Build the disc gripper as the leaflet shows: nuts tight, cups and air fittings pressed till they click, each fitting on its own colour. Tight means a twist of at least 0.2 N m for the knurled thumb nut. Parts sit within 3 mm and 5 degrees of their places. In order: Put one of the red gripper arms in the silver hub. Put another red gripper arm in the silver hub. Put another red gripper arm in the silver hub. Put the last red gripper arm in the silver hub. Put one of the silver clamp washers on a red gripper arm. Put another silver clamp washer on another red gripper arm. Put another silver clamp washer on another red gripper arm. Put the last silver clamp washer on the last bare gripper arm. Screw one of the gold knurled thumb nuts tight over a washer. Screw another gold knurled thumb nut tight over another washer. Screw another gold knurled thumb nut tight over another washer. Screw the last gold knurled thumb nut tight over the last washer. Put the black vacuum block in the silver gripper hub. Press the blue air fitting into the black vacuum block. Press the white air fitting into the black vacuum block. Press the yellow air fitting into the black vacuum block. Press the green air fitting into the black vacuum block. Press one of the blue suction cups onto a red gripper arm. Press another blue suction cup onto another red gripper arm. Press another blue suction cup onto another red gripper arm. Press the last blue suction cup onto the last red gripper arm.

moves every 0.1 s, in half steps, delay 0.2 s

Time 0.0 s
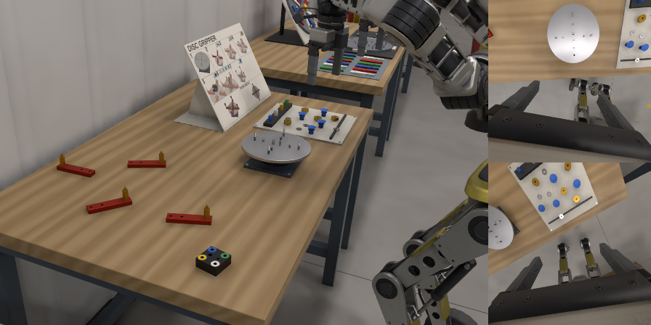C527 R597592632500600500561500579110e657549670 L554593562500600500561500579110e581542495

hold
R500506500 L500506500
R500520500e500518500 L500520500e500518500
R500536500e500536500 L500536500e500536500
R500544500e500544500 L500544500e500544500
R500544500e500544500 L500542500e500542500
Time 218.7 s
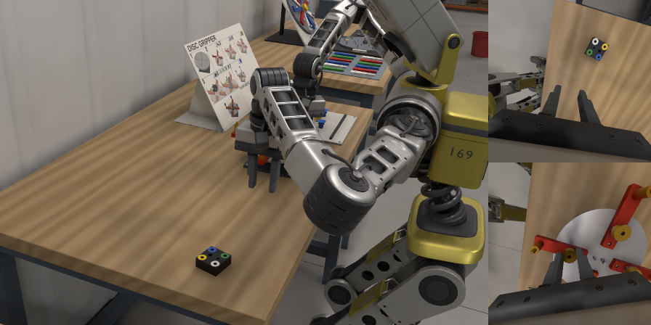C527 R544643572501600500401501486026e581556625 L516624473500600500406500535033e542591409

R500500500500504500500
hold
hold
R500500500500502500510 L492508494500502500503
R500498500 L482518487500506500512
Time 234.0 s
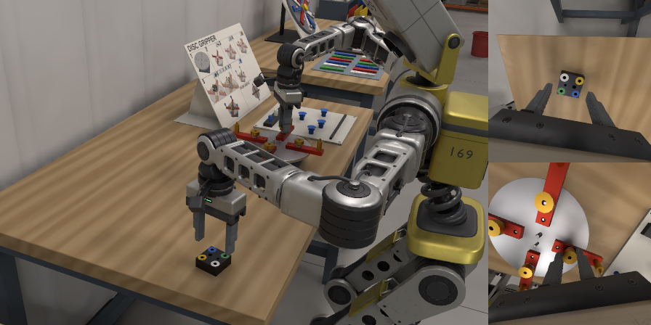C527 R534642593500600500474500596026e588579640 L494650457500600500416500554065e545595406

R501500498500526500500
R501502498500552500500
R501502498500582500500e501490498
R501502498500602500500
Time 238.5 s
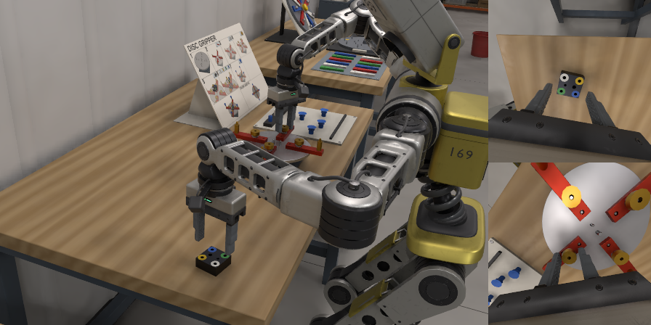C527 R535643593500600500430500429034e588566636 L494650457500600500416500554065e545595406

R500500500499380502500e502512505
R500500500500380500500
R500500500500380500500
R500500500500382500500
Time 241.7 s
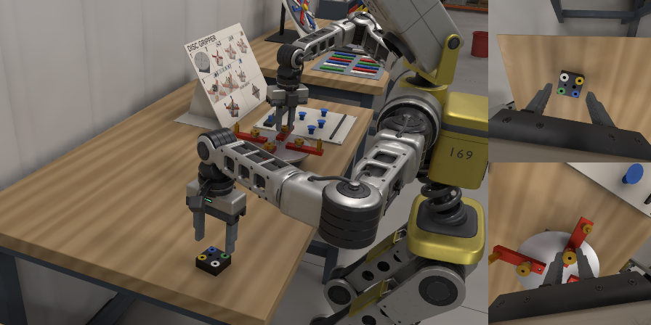C527 R535643593500600500597500522024e588575639 L494650457500600500416500554065e545595406

R498500495500614500500
R497500496499614502500
R497500496499612502500e499484493
R497500496499612502500
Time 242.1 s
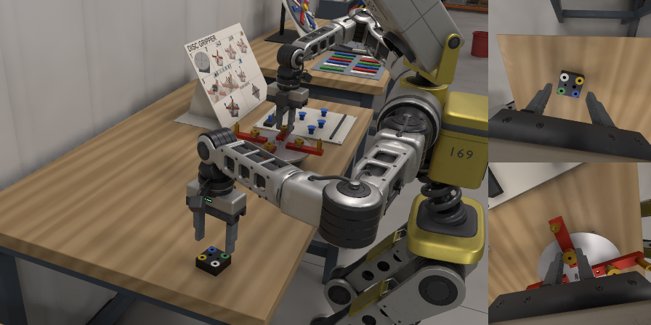C527 R535643593500600500582500442024e588573638 L494650457499600500416500554065e545595406

R497500496499614502500
R496500498500614500500
R496500498500614500500e497482492
R496500498500614500500
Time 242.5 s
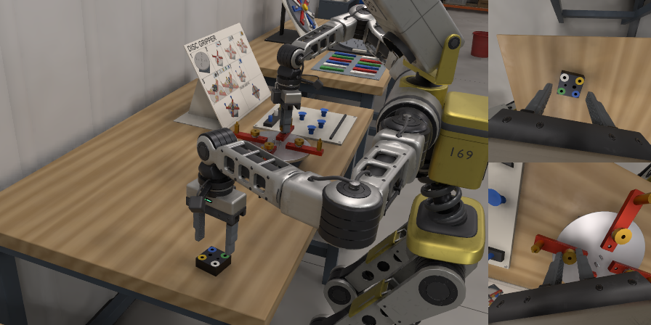C527 R535643593500600500512500401024e588570638 L494650457500600500416500554065e545595406

R496500498500614500500
R496500498502614501500e498480490
R496500498502614501500
R497500501500614500500
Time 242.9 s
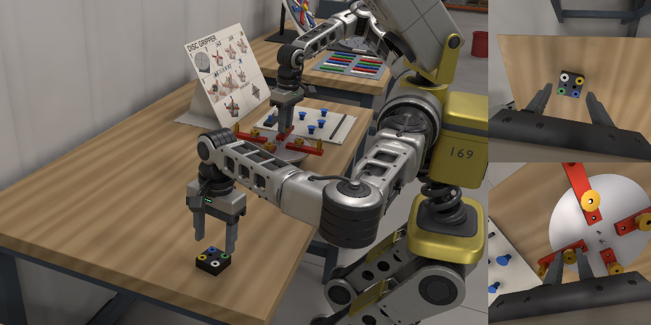C527 R535643593500600500434500425024e588567636 L494650457500600500416500554065e545595406

R497500501500614500500e496478485
R497500501500610500500
R498500499500594500500
R498500499500570500510
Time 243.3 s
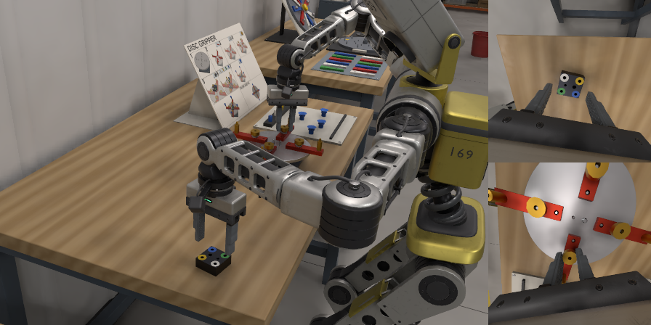C527 R535643593500600500400500499024e588563634 L494650457500600500416500554065e545595406

R500500500500538500500
hold
hold
hold
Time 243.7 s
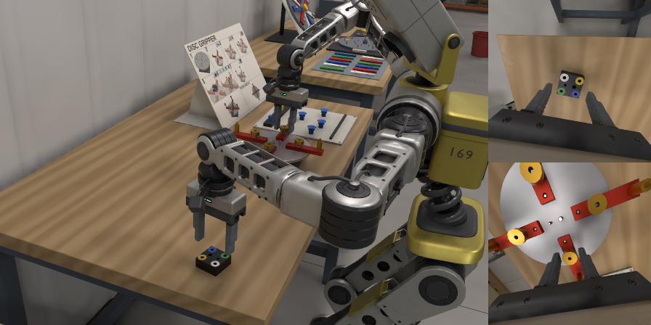C527 R534643592500600500413500549034e588560632 L494650457500600500416500554065e545595406

hold
R500500500500468500500
R500500500500434500500
R500500500500408500500
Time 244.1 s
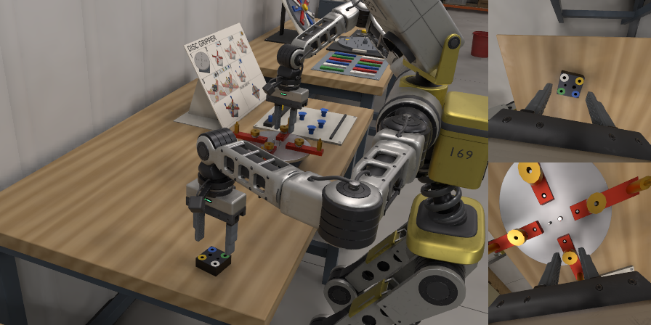C527 R534643593500600500412500547034e588560632 L494650457500600500416500554065e545595406

R500500500500390500500
R500500500500382500500e498516508
R500500500500380500500
R500500500502380501500
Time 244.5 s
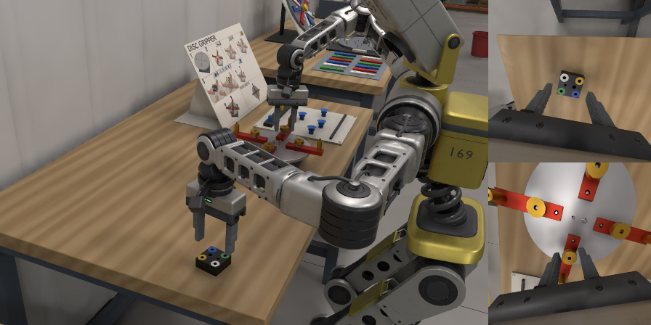C527 R534643592500600499403500477034e588564635 L494650457500600500416500554065e545595406

R499500502499380502500
R500500500500380500500e502512505
R500502500500380500500
R500500500500380500500
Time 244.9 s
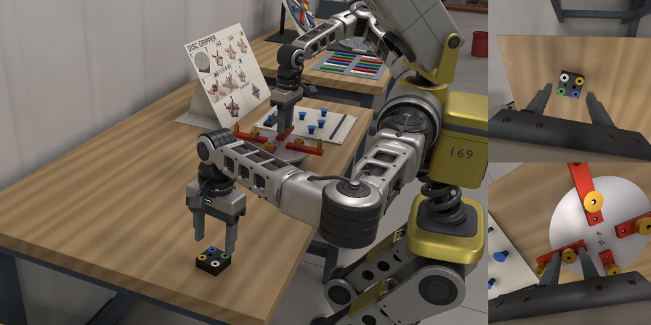C527 R534643593500600499457499409034e588568637 L494650457500600500416500554065e545595406

R500500500500380500500
R500500500500380500500e500510504
R500500500500380500500
R500500500500382500500
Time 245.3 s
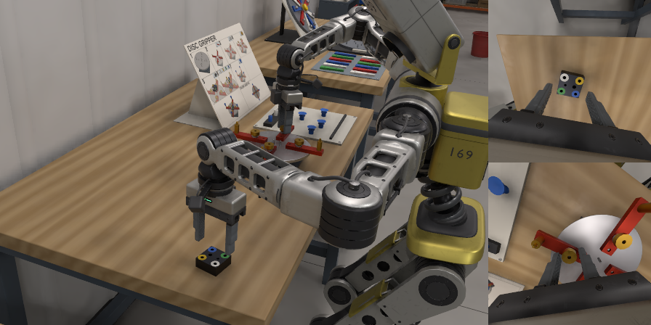C527 R534643593500600500544500410034e588572638 L494650457500600500416500554065e545595406

R500500500500380500500e500512504
R500500500500380500500
R500500500500380500500
R500502500500380500500e501508503
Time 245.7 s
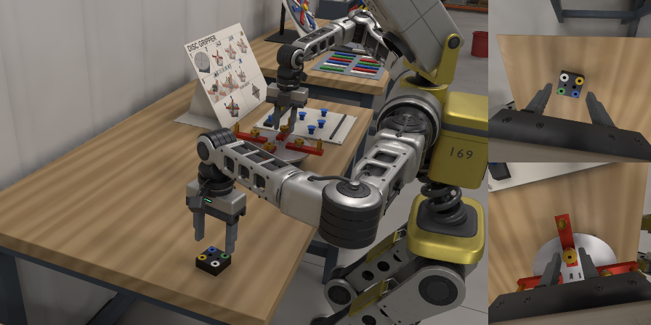C527 R534643593500600500598500479034e588574639 L494650457500600500416500554065e545595406

R500502500500380500500
R500500500500380500500
R500500500500380500500e501508503
R500500500500380500500
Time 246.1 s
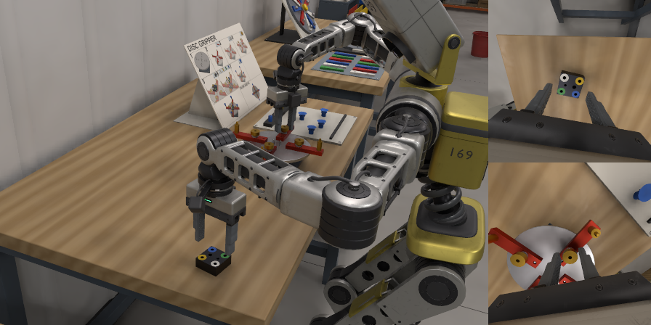C527 R534643593500600500578500563034e588576639 L494650457500600500416500554065e545595406

R500498500500384500500
R500500500500400500500
R500502500500420500466e498502499
R500500500500454500500
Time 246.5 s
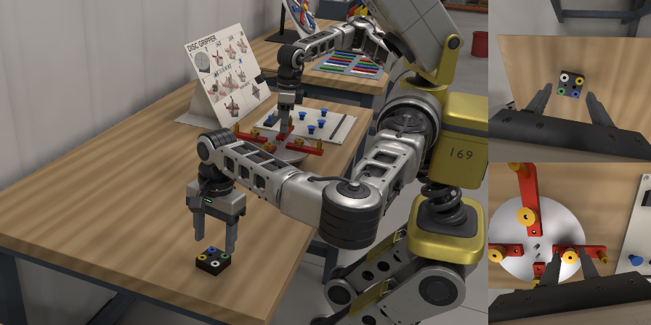C527 R534643593500600500502500600034e588579640 L494650457500600500416500554065e545595406

R500498500500484500500
hold
R500498500500504500500
R500498500500526500500
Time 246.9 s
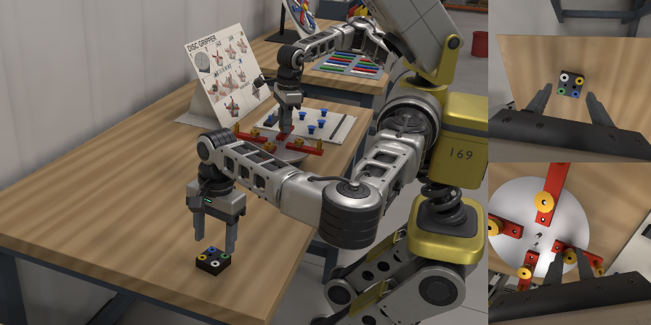C527 R534643593500600500473500596025e588579640 L494650457500600500416500554065e545595406

R500498500500554500500
R500498500500582500500
R500498500500600500500e499490497
R500498500500610500500
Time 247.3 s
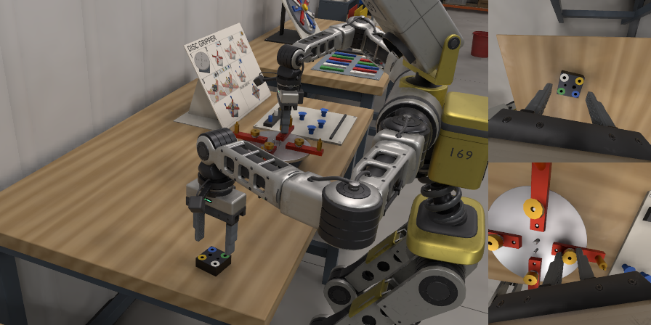C527 R534643593500600500501500600025e588579640 L494650457500600500416500554065e545595406

R498498499500612500500
R499498497500612500500e498486495
R499498497500612500500
R499498497500612500500
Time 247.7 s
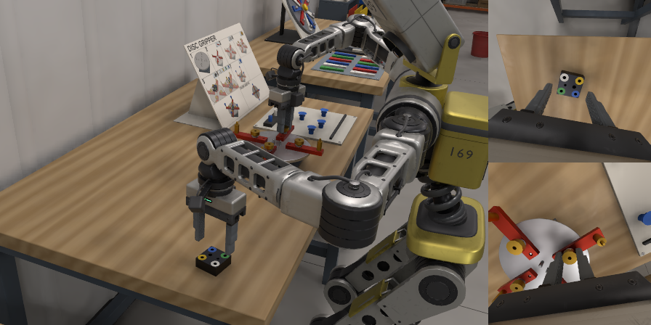C527 R535643593500600500573500568025e588578640 L494650457500600500416500554065e545595406

R499498497498612499500e498486495
R499498497498612499500
R498498499500612500500
R498498499500612500500
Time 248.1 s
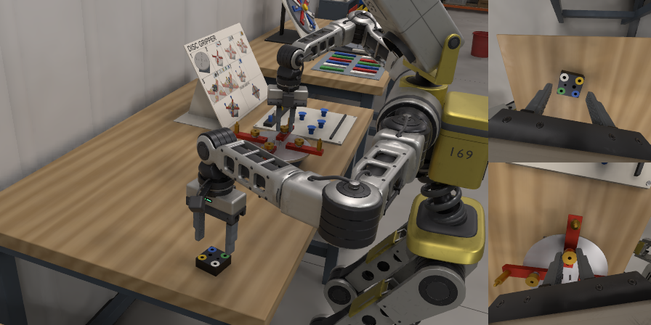C527 R535643593500600500600500491025e588575639 L494650457499600500416500554065e545595406

R498498499500612500500e500486496
R498498499500612500500
R498498499500614500500
R498498499500614500500e499484493
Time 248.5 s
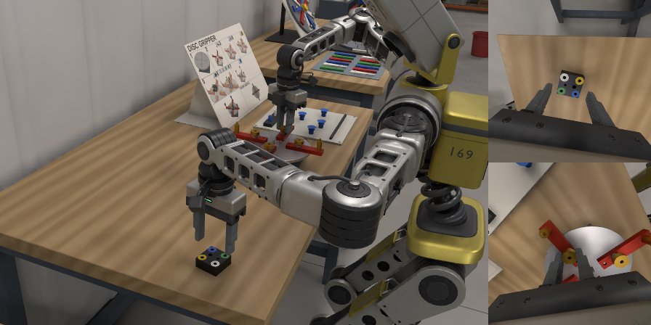C527 R535643593500600500560500420024e588573638 L494650457500600500416500554065e545595406

R498498499500612500500
R498498499500612500500
R498498499500612500500
R498498499500612500500e498480490
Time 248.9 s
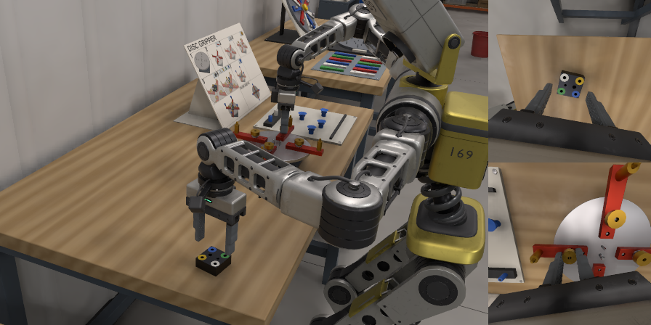C527 R535643593500600500480500402024e588570637 L494650457500600500416500554065e545595406

R498498499501612498500
R498498499501612498500
R498498499500612500500
R498498499500612500500e499478488
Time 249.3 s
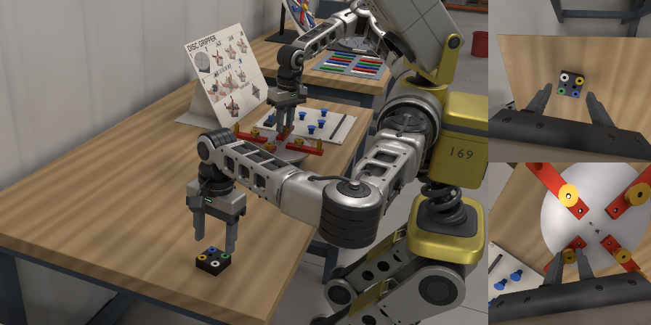C527 R535643593500600500414500449024e588566636 L494650457500600500416500554065e545595406

R498498499500608500500
R498498499500592500500
R498498499500568500510
R498498499500538500500
